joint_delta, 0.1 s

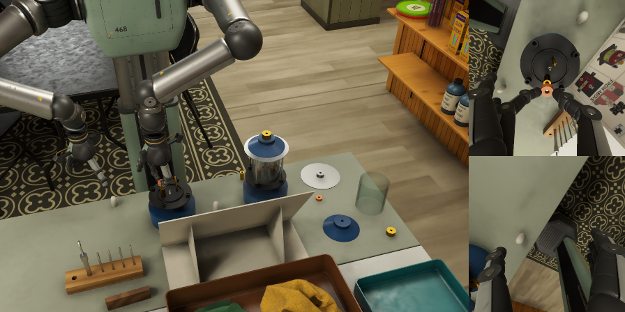R joints 73 56 -124 134 -57 -39 -57, 246 -242 115, 0 1 -100, -81 -58 -1, 126, tips 0 -78 144, 23 77 145, 0 76 145, -23 76 145. L joints 88 6 -114 101 -65 -7 30, 408 -24 174, 0 -2 -100, 90 43 -1, 16, tips 0 18 145, 23 -84 142, 0 -16 146, -23 -85 142. Torso joints 906. Base. Camera 1524 -75 1146, -75 19 -63, 26 96 -2

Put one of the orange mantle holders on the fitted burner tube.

Rt500500500i500500500m500501500r500500500 L495499497495503497496485t500496498i500499500m500506498r500500500 B500500500
